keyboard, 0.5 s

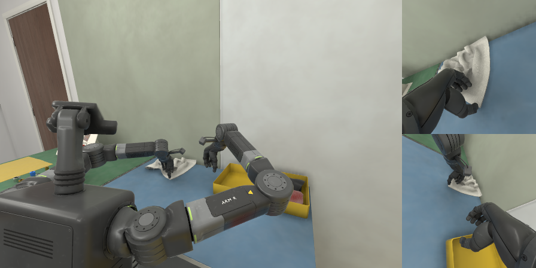R 35 391 804, 0 100 0, -47 0 88, 44, tips 15 17 124, 21 77 126, 4 77 125, -13 77 122, -28 79 109. L -191 498 959, 0 100 2, 1 2 -100, 44, tips 15 -17 124, 21 -76 125, 4 -77 125, -13 -77 121, -27 -79 109. Base. Camera 523, -1 27 96, 100 3 0

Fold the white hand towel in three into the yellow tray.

R> x1 L> f7 x4 thumb 0 -4 0 index 0 3 0 middle 0 2 0 ring 1 3 0 little 0 4 0
